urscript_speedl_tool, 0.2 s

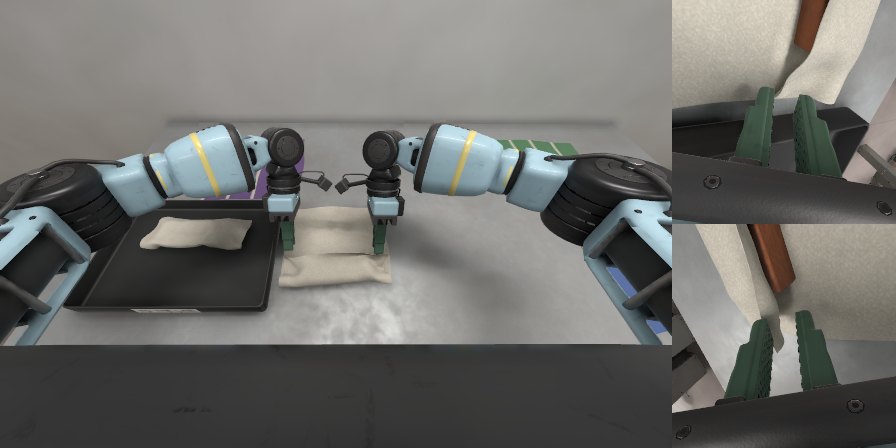R 95 463 265, 0 85 -52, 3 52 85, 19. L -106 461 272, -1 85 -52, 2 -52 -85, 16. Base. Head 0 55. Camera 1311, 0 82 57, 100 0 0

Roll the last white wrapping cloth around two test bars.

speedl(in_tool([-0.002, 0.023, -0.022, -0.18, 0.00, 0.00]), a=5) # right
rq_move(211) # right
speedl(in_tool([0.002, -0.021, -0.019, 0.18, 0.04, 0.02]), a=5) # left
rq_move(218) # left
set_base([0.000, 0.000, 0.00])
set_head([0.00, 0.00])
